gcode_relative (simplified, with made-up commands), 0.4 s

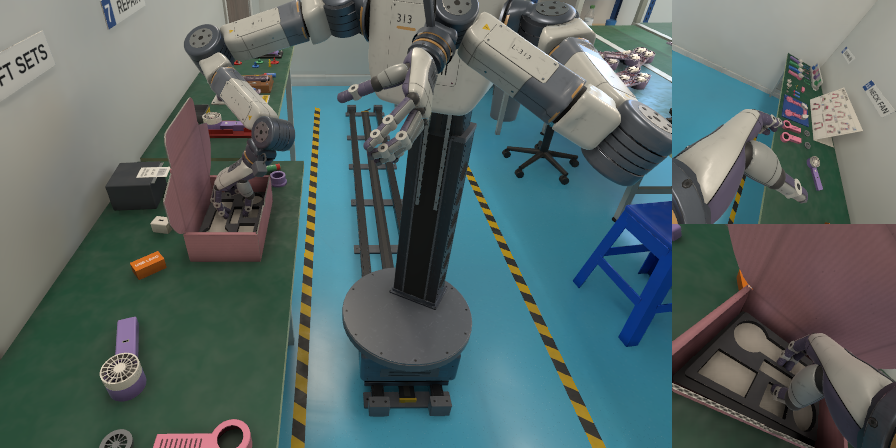R 433 -314 45, -2 0 -100, 48 -88 -1, 29, tips 15 26 124, 24 70 125, 6 70 124, -10 43 56, -22 42 51. L 545 58 402, 58 -67 -47, -65 -73 23, 96, tips 15 12 123, 21 -106 124, 4 -106 125, -13 -107 122, -28 -104 102. Camera 1087 327 671, -70 -39 -60, -49 87 0

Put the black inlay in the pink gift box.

T1 G91 G1 X-1.3 Y0.0 Z-19.0 A-0.4 B-1.0 C0.1 S14.4
